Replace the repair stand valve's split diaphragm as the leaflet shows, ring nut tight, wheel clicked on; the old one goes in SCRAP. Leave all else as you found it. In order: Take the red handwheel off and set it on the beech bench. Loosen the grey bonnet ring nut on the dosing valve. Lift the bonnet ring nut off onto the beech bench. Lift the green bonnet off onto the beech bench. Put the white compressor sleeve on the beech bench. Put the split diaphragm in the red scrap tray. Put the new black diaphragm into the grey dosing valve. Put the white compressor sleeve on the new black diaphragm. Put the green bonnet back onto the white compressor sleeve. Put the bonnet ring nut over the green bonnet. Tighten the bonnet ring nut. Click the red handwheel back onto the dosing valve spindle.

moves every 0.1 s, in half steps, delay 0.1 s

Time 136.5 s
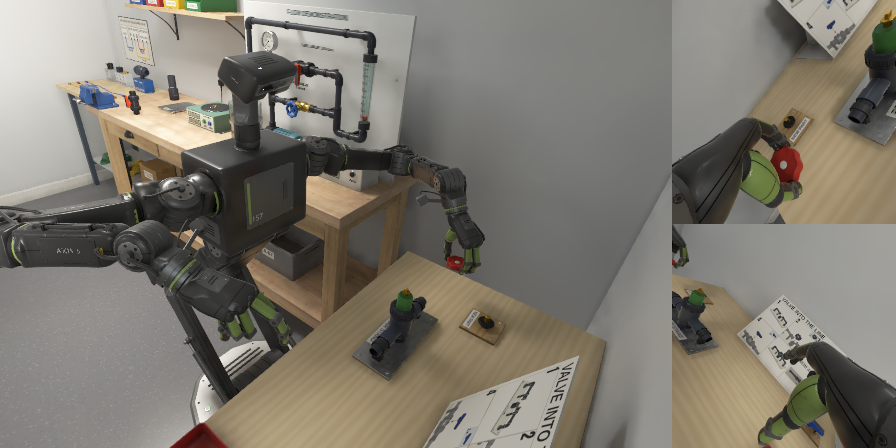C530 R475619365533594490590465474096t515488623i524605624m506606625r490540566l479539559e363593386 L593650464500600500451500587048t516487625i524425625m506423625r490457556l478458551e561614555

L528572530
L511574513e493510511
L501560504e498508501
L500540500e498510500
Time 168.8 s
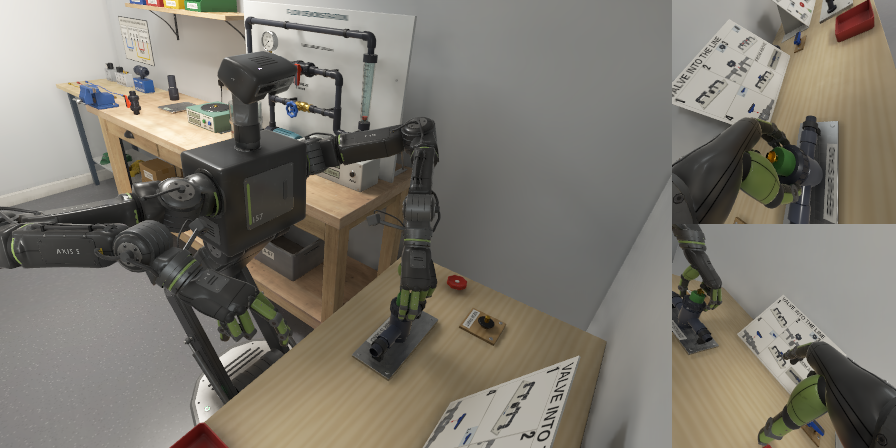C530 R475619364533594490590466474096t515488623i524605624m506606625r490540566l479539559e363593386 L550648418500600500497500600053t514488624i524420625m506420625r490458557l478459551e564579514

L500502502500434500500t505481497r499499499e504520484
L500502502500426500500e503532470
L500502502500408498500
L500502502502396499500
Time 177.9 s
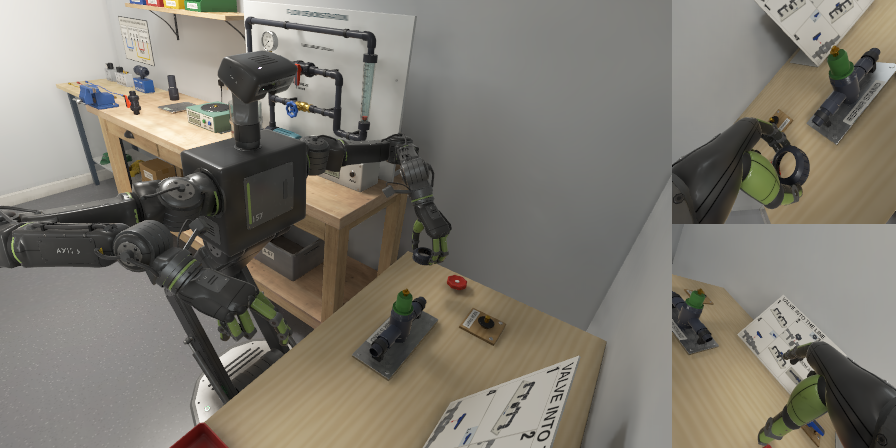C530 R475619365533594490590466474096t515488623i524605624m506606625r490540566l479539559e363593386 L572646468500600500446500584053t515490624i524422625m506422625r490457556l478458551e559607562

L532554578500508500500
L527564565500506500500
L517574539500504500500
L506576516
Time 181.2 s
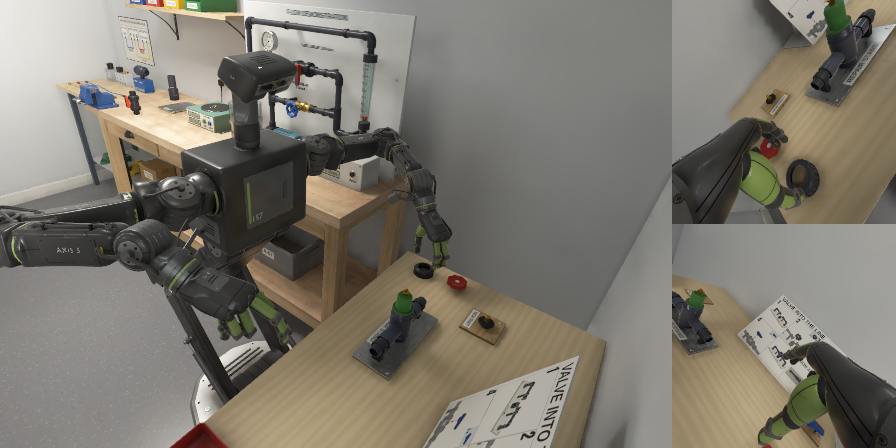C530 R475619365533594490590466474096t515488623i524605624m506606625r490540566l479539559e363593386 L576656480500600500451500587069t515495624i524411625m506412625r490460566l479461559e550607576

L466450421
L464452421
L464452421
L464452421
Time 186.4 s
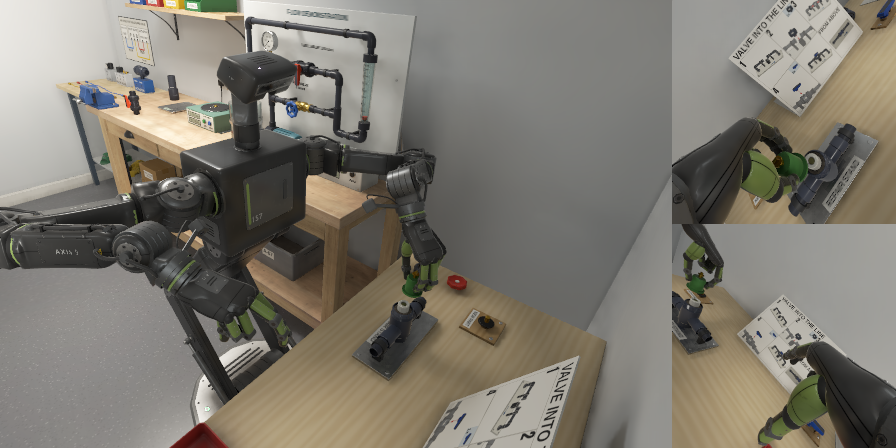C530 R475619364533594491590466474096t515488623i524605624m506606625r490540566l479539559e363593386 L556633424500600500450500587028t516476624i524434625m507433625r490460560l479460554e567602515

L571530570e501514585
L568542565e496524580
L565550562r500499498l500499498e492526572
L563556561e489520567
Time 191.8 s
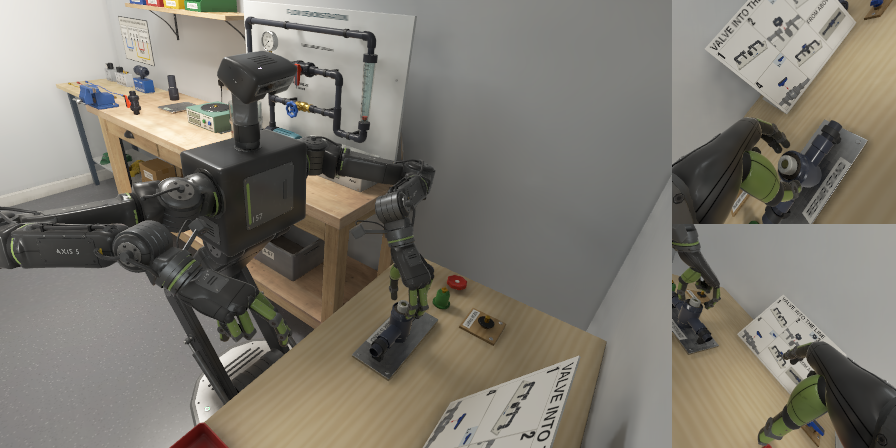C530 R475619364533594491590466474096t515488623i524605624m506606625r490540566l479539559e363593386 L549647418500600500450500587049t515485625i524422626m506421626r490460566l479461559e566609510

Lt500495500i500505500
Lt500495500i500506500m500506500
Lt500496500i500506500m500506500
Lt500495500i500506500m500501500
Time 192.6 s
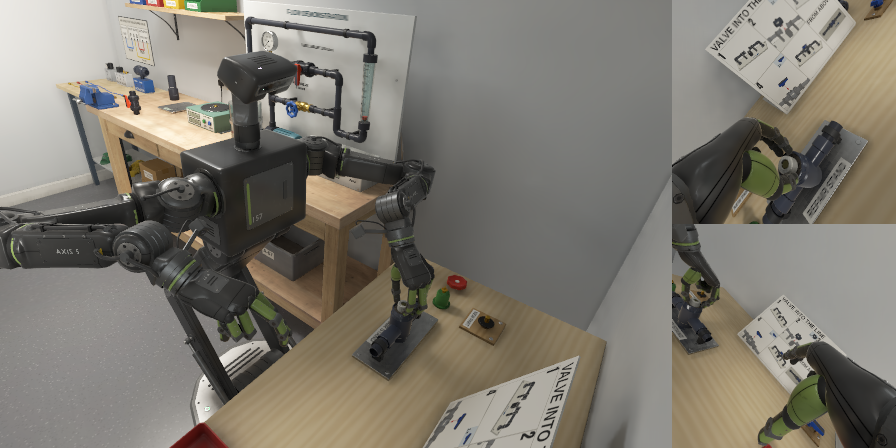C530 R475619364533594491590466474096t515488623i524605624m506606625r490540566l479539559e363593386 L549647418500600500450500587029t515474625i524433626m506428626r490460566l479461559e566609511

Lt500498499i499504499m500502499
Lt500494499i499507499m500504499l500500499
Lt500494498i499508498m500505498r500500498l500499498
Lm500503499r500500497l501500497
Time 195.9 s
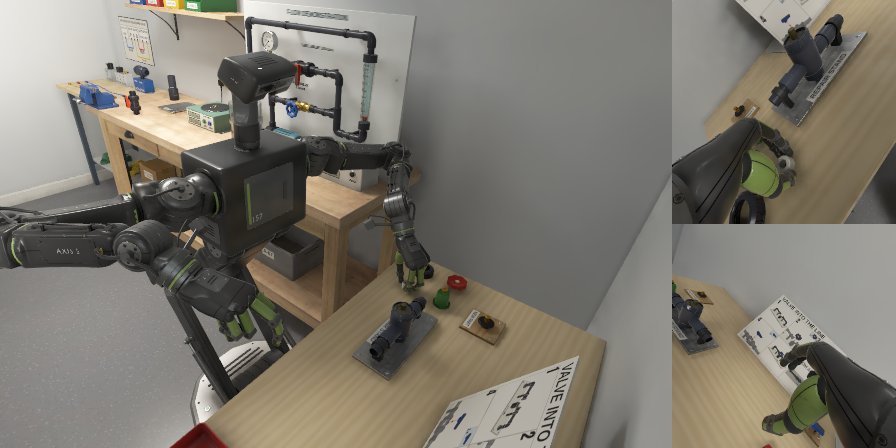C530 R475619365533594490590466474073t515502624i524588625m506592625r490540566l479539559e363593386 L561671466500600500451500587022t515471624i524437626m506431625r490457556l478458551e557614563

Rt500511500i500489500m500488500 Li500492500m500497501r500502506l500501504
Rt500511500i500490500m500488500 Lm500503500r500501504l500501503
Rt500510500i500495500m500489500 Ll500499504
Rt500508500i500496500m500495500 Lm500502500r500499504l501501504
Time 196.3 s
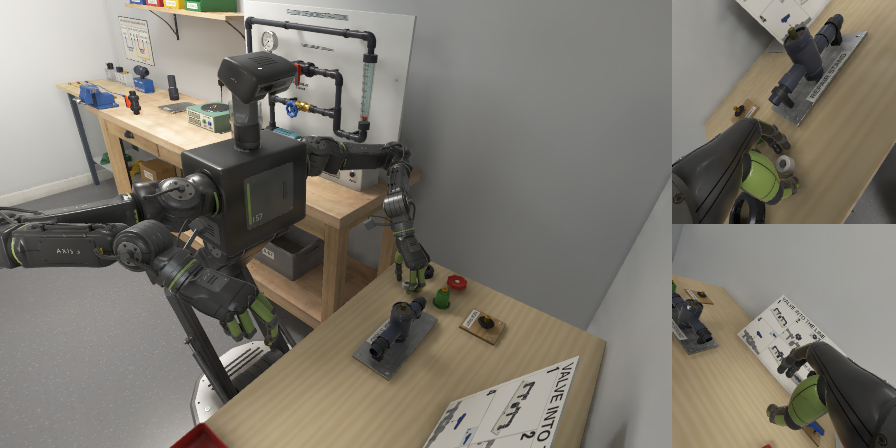C530 R475619365533594490590466474043t515517624i524574626m506576625r490540566l479539559e363593386 L561671466500600500451500587041t515480624i524425626m506424625r490460561l478460555e557614563

Rt500503500m500497500 Ll501501504
Ri500498500m500498500
Rt501508498i499494499m500494498r500501498l500500499 Lr500500502
Rt500501500i500499500m501500500r500500499l500500501 Lr500501501
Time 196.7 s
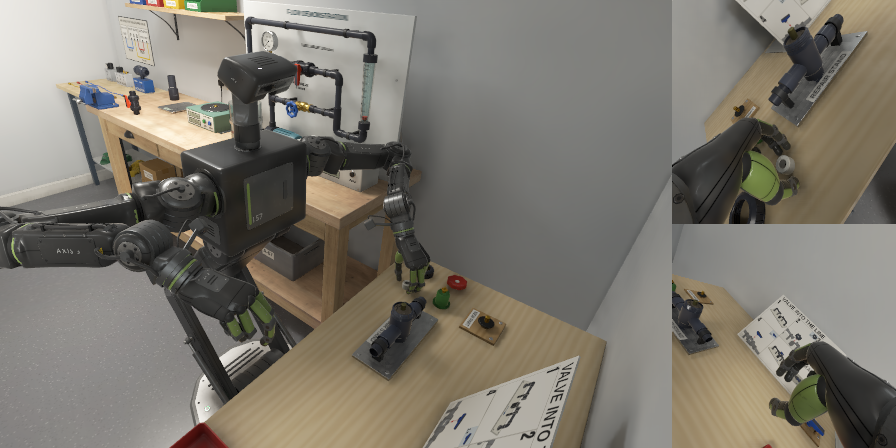C530 R475619365533594490590466474031t515523625i524570626m506570625r490540566l479539559e363593386 L561671466500600500451500587040t515480624i524425626m506426625r490459565l479461559e557614563

R511500507501500502500i500501500m500501500 L500486500r500501501
R528504519501500504500m500503501r500500501 L500464500
R550508531502500507500 L502436500
R568510542502500509500 L502414500
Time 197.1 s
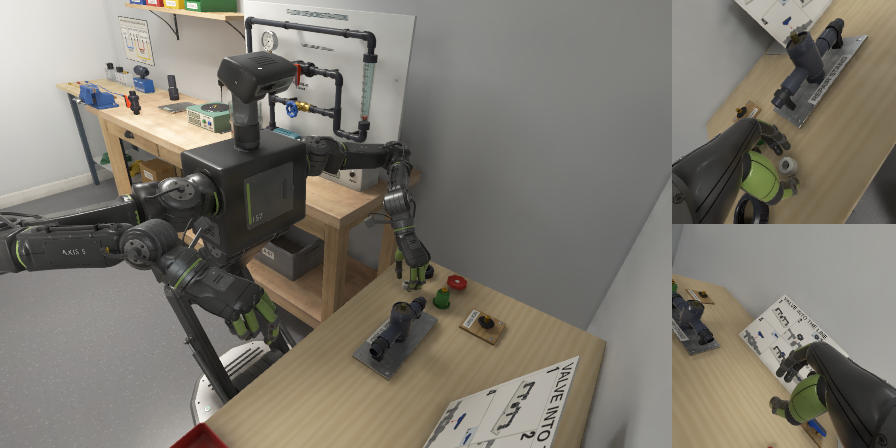C530 R477620366532594491591467474029t515525624i524569625m506569625r490540566l479539560e366596382 L561667466500600500451500587040t515480624i524425626m506426625r490460566l479461559e557613563

R579512547501500511500 L518414486
R584512552503500513500 L546432464
R586514553503500513500 L567454447
R588516553503500513500 L578472437e527496435
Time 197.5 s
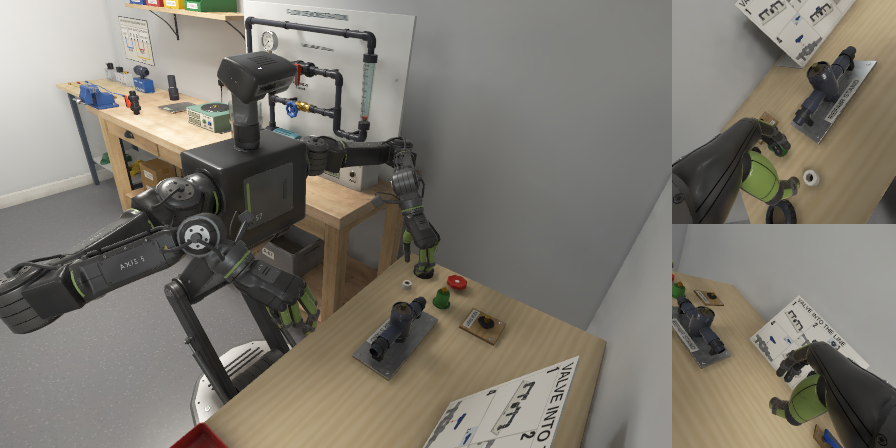C530 R493623376524597493593475473030t515524625i524569625m506569625r490540566l479539560e391610367 L566651462500600500450500587040t515480624i524425626m506426625r490460566l479461559e560609560

R585514555503498511500 L583482434e525492434
R585514556503498511500 L583484434
R583516556503500513500e627504503 L580486436
R583512556501500511500 L580486436
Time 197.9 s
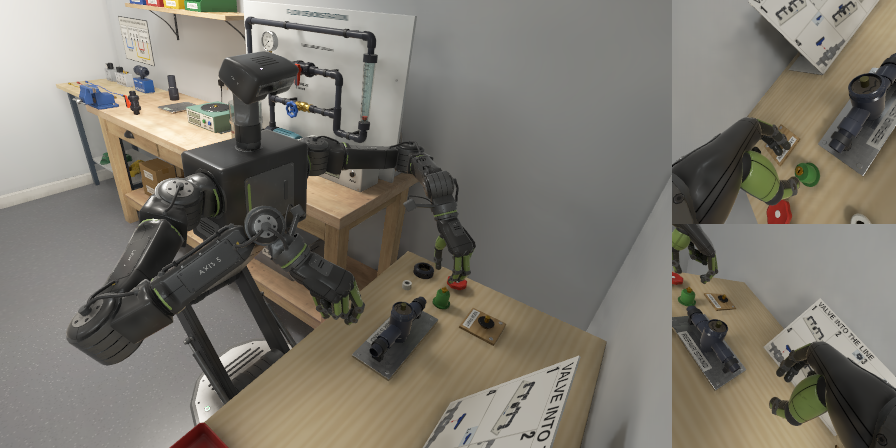C530 R512627388514599497595485473030t515524625i524569625m506569625r490540566l479539560e422617362 L584646448499600501451499587040t515480624i524425626m506426625r490460566l479461559e565608545

R583514554501498511500 L580500438
R581516554503498511500 L575518441
R578516557504500509500 L555534454
R575518562502500507500 L529546476
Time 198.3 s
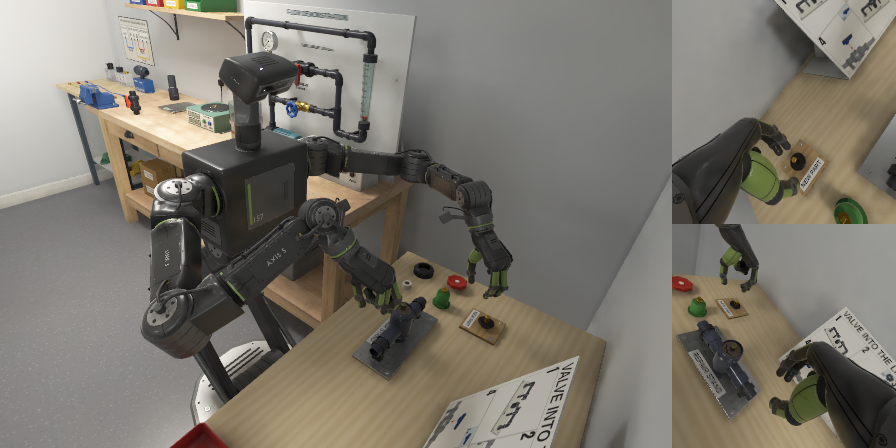C530 R530631399505600499596495474030t515524625i524569625m506569625r490540566l479539560e447616367 L601647435499600501451499587040t515480624i524425626m506426625r490460566l479461559e568608528

R566520564501500504500 L508540494
R557520562500500502500 L500518502
R541518550500500500500
R527512534
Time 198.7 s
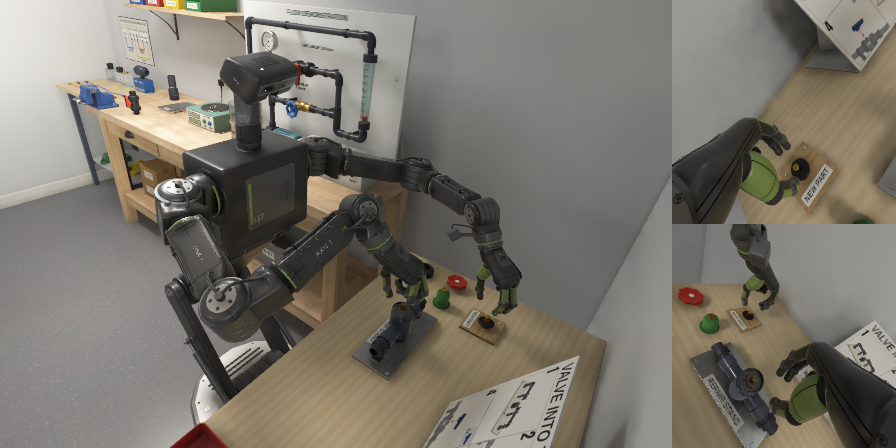C530 R546635413500600500596500473030t515524625i524569625m506569625r490540566l479539560e465616376 L605655431499600500451499587040t515480624i524425626m506426625r490460566l479461559e567612524

R514506518
R504502507
R498500501
hold
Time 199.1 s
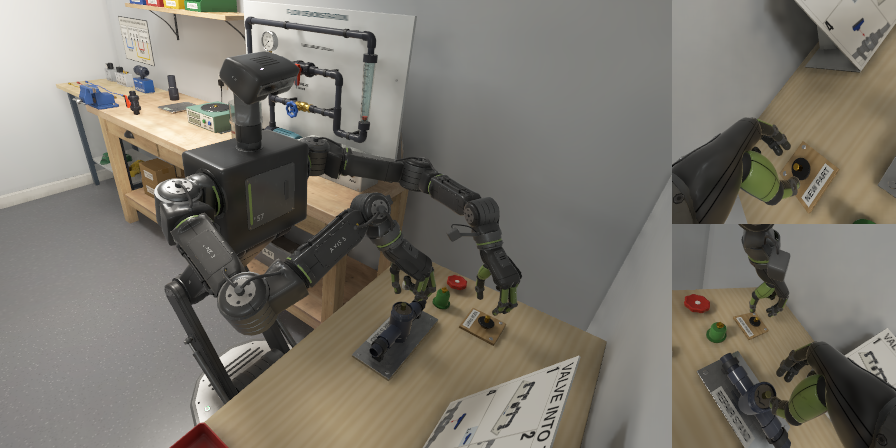C530 R550637418500600500596500473030t515524625i524569625m506569625r490540566l479539560e469617380 L605654431500600500451500587040t515480624i524425626m506426625r490460566l479461559e567612524

hold
hold
hold
R494496500 L496498499
R491496502
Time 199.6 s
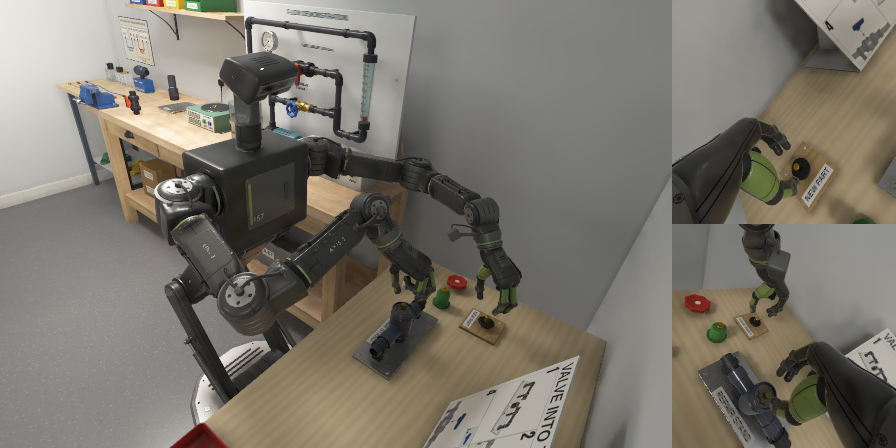C530 R550637418500600500596500474030t515524625i524569625m506569625r490540566l479539560e469617380 L605654431500600500451500587040t515480624i524425626m506426625r490460566l479461559e567612524

L494496499
R496498499
hold
Rt500502500i500499500m500499500
R496508501t500506499i500498499m500498499l500500499
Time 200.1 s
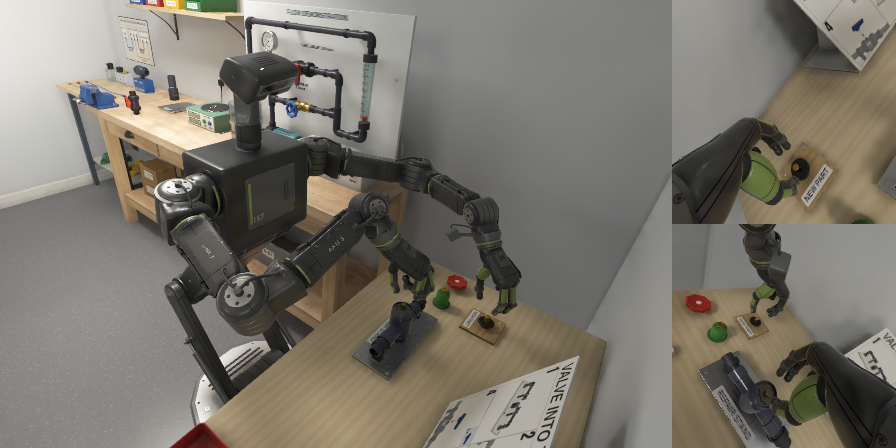C530 R549637418500600500596500474030t515524625i524569625m506569625r490540566l479539560e469617380 L605654431500600500451500587040t515480624i524425626m506426625r490460566l479461559e567612524

R492522500t502521495i499490498m500491497r500500498l500500498e493508496
R490532499t500508498i500496499m500496499r500500499l500500499
R492530498t502520493i499490498m500490497r500500498l501500498
R496526499t499497501i500501501m500500501r500500501l501500501
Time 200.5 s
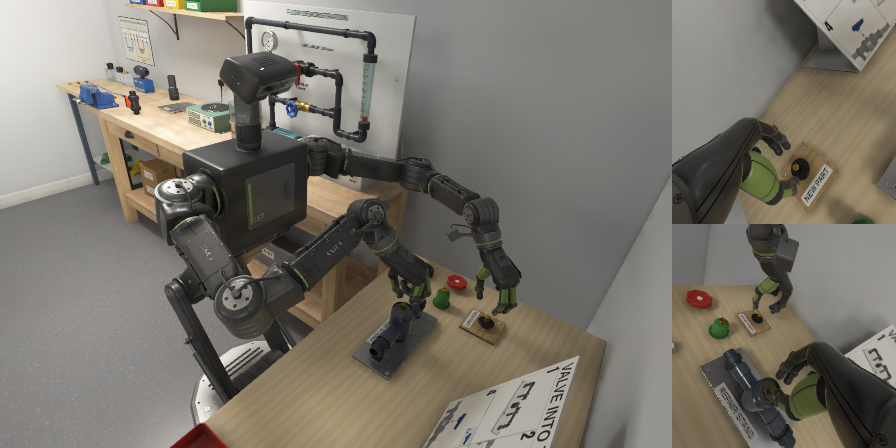C530 R549642418500600500596500474009t516538622i523563624m506563623r490540565l478539559e468619379 L605654431500600500451500587040t515480624i524425626m506426625r490460566l479461559e567612524

R498518501t501509497i499495499m500495498r500500498l500500499
R498510501t498485505i501504502m500505503r500500501l500500501
Rt499483505i501503501r500500501
Rt499480506
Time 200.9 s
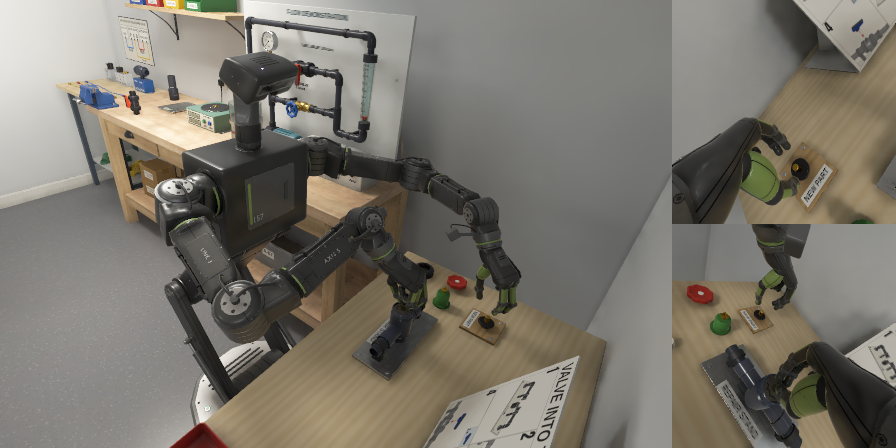C530 R548645418501600500596499474001t516544620i523560624m506560623r490540564l479539558e467621379 L605654431500600500451500587040t515480624i524425626m506426625r490460566l479461559e567612524

Rt499478505
Rt499476505
R490506499t499475505
R494490499t500490502
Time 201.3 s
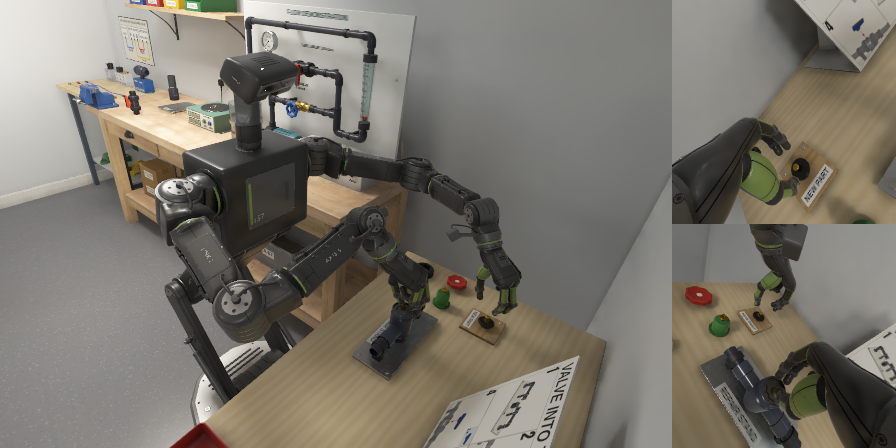C530 R549646418500600500596500474019t515531624i524564625m506564626r490540566l479539559e467621379 L605655431500600500451500587040t515480624i524425626m506426625r490460566l479461559e567612524

R496482499t500506499
Rt501511498
R498496501
hold
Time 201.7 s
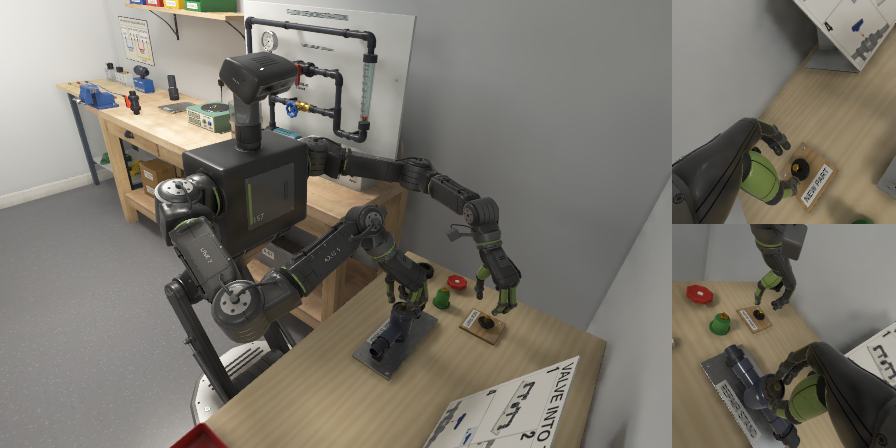C530 R548644418500600500596500473024t515525625i524564625m506564626r490540566l479539559e467620379 L605654431500600500451500587040t515480624i524425626m506426625r490460566l479461559e567612524

Rt500501500i500499500m500498500
Rt500504500i500496500m500494500
hold
Rt500505500i500495500m500494500
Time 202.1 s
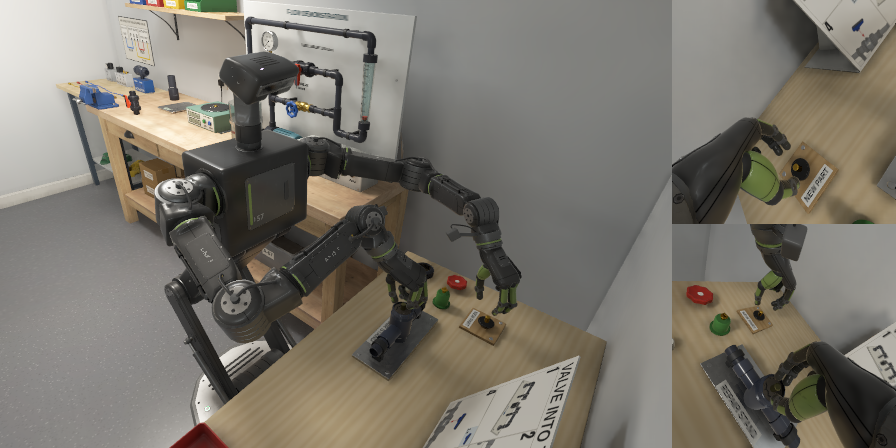C530 R548644418500600500596500474016t515530624i524562625m506561626r490540566l479539559e467620379 L605654431500600500451500587040t515480624i524425626m506426625r490460566l479461559e567612524

Rt500504500i500495500m500494500
Rt500504500i500495500m500494500
Rt500504500i500495500m500494499
Rt499504500i500495500
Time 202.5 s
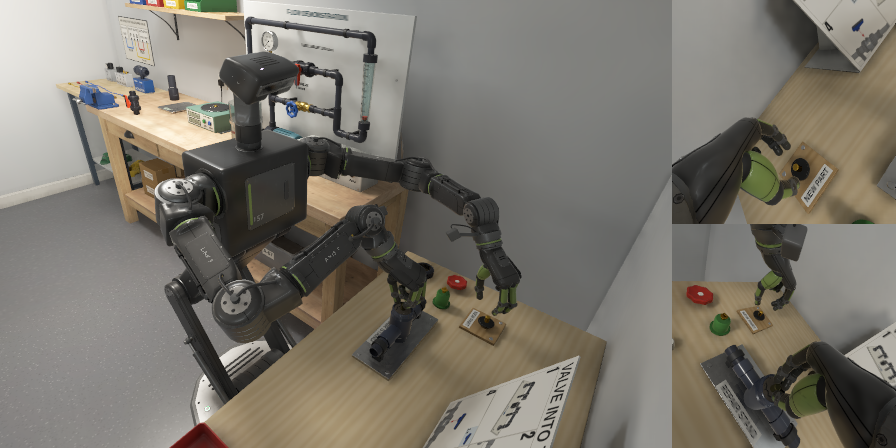C530 R548644418500600500596500474005t516535624i524556625m506554626r490540566l479539559e467620379 L605654431500600500451500587040t515480624i524425626m506426625r490460566l479461559e567612524

Rt499505500i500495500m500500499
Rt500505500m500501500
Rt500505500
Rt500503499i499497499m500498500
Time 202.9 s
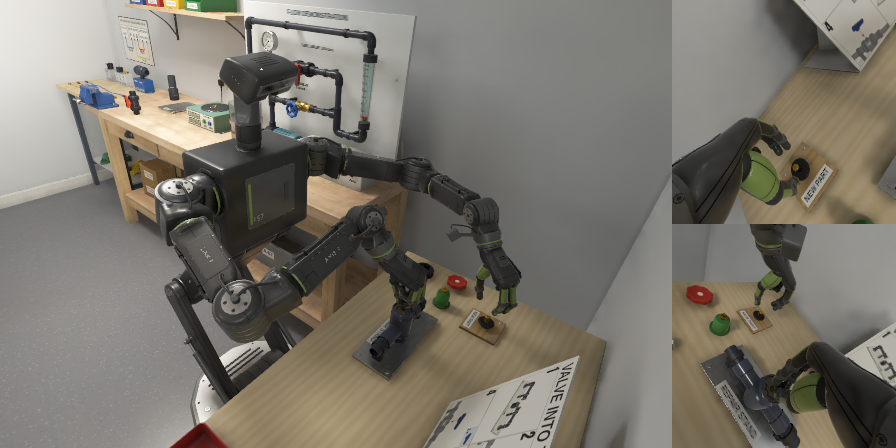C530 R548644418500600500596500473000t515540624i524552626m506553625r490540566l479539559e467620379 L605654431500600500451500587040t515480624i524425626m506426625r490460566l479461559e567612524

Rt501507497i498495498m500495498r500500498l500500498
Rt501504498i499496499m500496499
Rt500502499i499499499m500498499r500500498
Rt500495500i500505500m500505500r499500500l501500500
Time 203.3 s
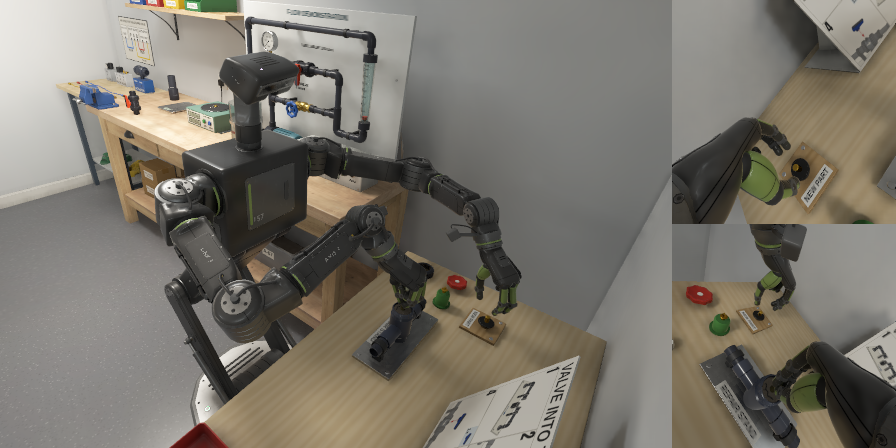C530 R548644418500600500596500473000t515542624i524550626m506552625r490540564l478540558e467620379 L605654431500600500451500587040t515480624i524425626m506426625r490460566l479461559e567612524

Rt500489500i500512500m500511500r500500502l500500502
Rt500488501i501513501m500512500
Ri501512500m500512501
Ri500505500m500505501 L498498500
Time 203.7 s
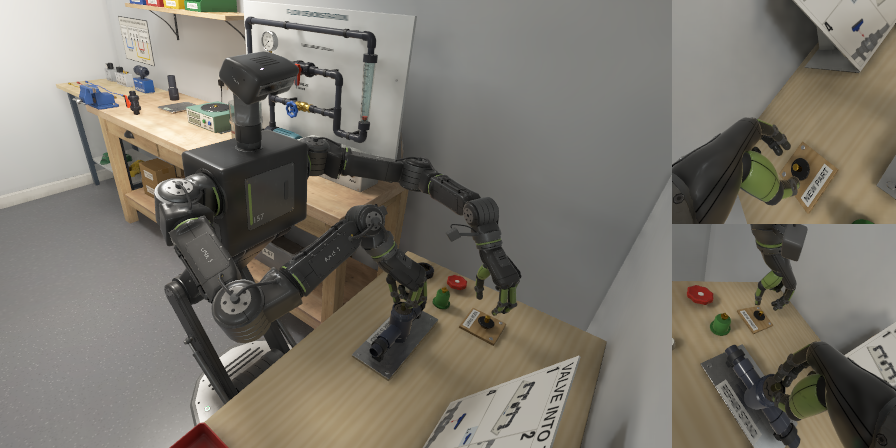C530 R548644418500600500596500474015t515532624i524562626m506562625r490540566l478539559e467620379 L605654431500600500451500587040t515480624i524425626m506426625r490460566l479461559e567612524

Rm500501500
Ri499499500
hold
R498500500
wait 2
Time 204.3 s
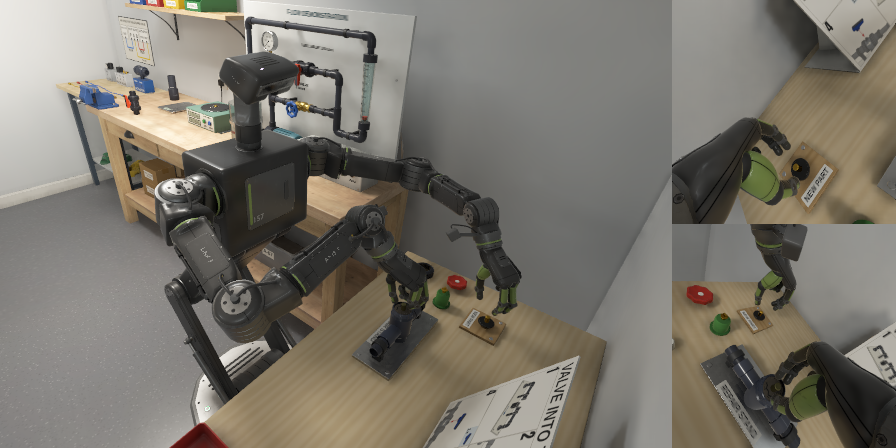C530 R548644418500600500596500474020t515529625i524564625m506565625r490540566l478539559e467620379 L605654431500600500451500587040t515480624i524425626m506426625r490460566l479461559e567612524

hold
R496498501t500506500i500495500m500495500
hold
Rt500506500i500495500m500495500
Rt500506500i500494500m500495500
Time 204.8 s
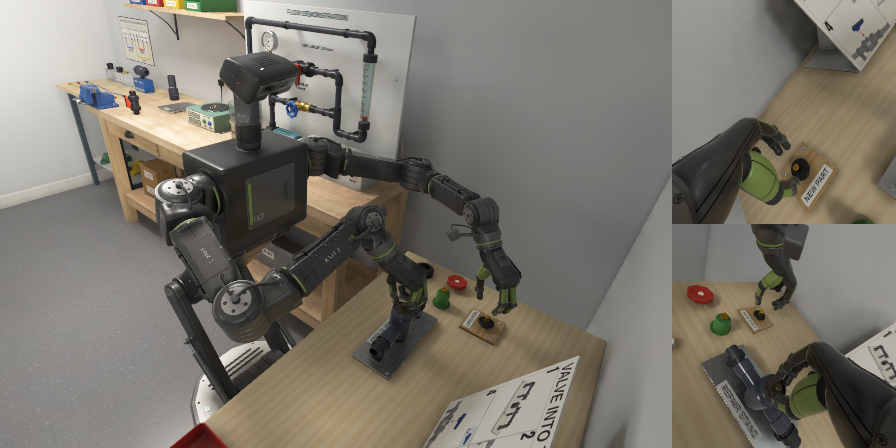C530 R548645418500600500596500474013t515533625i524561626m506561625r490540566l478539559e467621379 L605654431500600500451500587040t515480624i524425626m506426625r490460566l479461559e567612524

Rt500505500i500495500m500495500
Rt500505500i500494500m500495500
Rt500506500i500500499m500495500
Rt500502499m500494499
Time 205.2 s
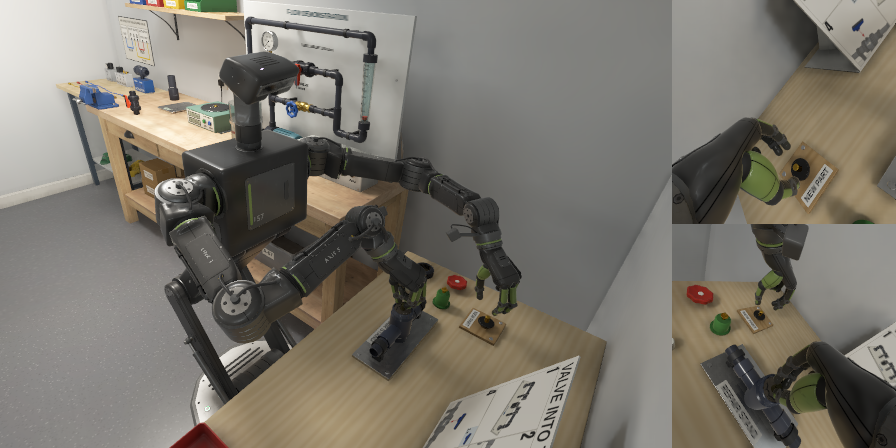C530 R548645418500600500596500474003t515538625i524556626m506556626r490540566l478539559e467620379 L605654431500600500451500587040t515480624i524425626m506426625r490460566l479461559e567612524

Rt500505498i499497499m500498499
Rt501509496i499494499m499496497r500500498l501500498
Rr500500497
Rt501507498l501500497
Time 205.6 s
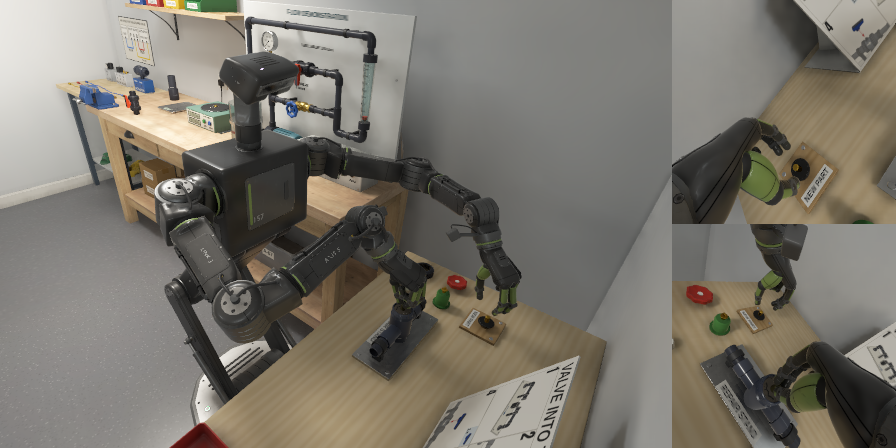C530 R548644418500600500596500473000t515542624i523554625m506555626r490540566l478539559e467620379 L605654431500600500451500587040t515480624i524425626m506426625r490460566l479461559e567612524

Rt501507498r500500497
Rt501507498i499495499m500497499r500500497l500500498
Rt501508497i499495498m500496498l500500498
Rr500500498
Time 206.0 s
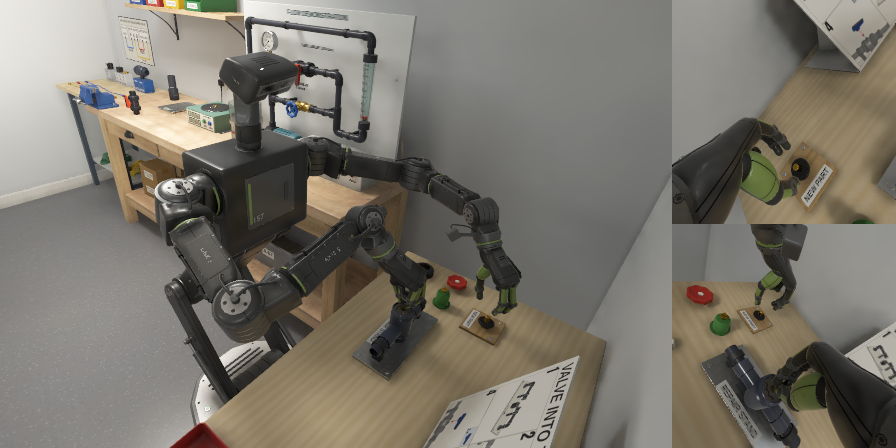C530 R548644418500600500596500473000t515545623i524553626m506553625r490540561l479540555e467620379 L605654431500600500451500587040t515480624i524425626m506426625r490460566l479461559e567612524

Rt501501499i499500499m500501499r500500501l501500500
Rt500491501i500507500m501507500r500500503l500500502
Rt500484501i501511500m501511501r500500504
R498500500t500484502i501511501m501511502r499501503
Rt500488501i500507500m500506501r500500502l500500502
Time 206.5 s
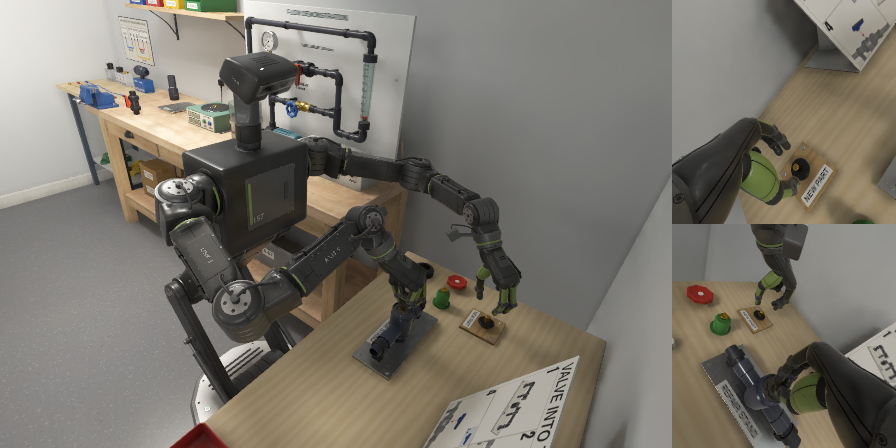C530 R548645418500600500596500474005t515539623i524558625m506559624r490540563l479540556e467620379 L605654431500600500451500587040t515480624i524425626m506426625r490460566l479461559e567612524

Rt500496500r500500502
Rt500499500l500500502
hold
R496502499
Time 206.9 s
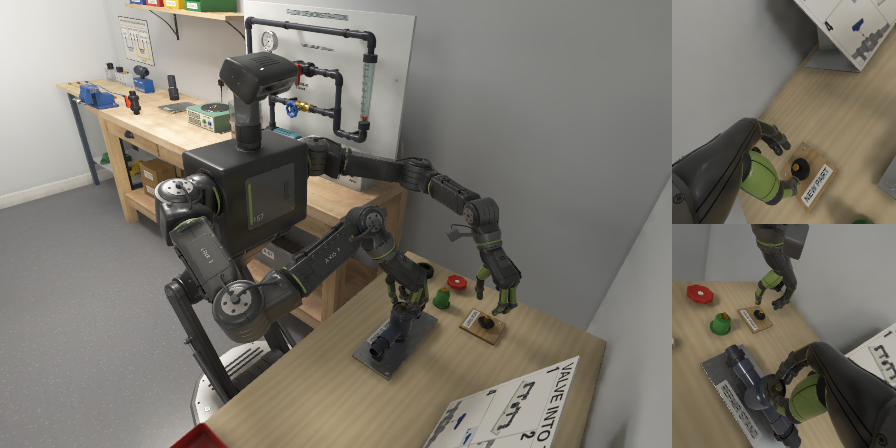C530 R548645418500600500596500474022t515528624i524565625m506565625r490540566l478540559e467621379 L605654431500600500451500587040t515480624i524425626m506426625r490460566l479461559e567612524

R498506500
R498506500
R498504500
hold
